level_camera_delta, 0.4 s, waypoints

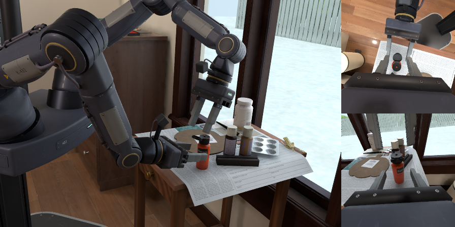R 88 425 856, 81 24 53, 55 0 -83, 65. L 97 346 861, -33 91 -26, -62 0 78, 48. Camera 484, 2 34 94, 100 -5 0

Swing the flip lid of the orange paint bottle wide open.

R451465467500500500500 L513432510
